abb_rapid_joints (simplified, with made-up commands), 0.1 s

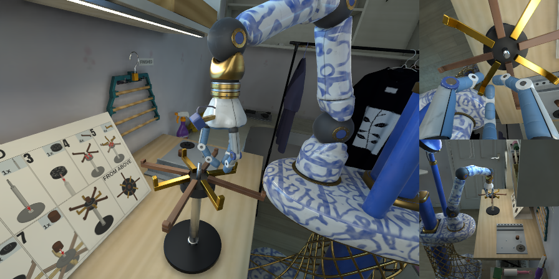R joints -13 16 35 103 -2 65 97, 343 301 1089, -11 6 -99, 66 -75 -12, 16, tips 0 -20 146, 11 9 144, -11 9 143. Torso joints 573. Base. Camera 278 676 1316, 24 -88 -41, -95 -30 9
MoveAbsJ [-12.8,16.2,35.5,102.9,-2.5,65.3,96.9], v10, fine, tool0;
g_MoveTo 15.9;
Set_thumb [0.0,-19.5,145.6];
Set_index [10.7,9.3,143.6];
Set_middle [-11.1,8.8,143.3];
Set_torso [572.6];
Set_base [0.0,0.0,0.0];

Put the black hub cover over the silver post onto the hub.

MoveAbsJ [-10.7,11.0,35.0,104.5,-1.6,64.8,95.1], v300, fine, tool0;
g_MoveTo 22.8;
Set_thumb [0.0,-22.0,146.6];
Set_index [16.7,10.8,145.6];
Set_middle [-16.7,10.8,145.4];
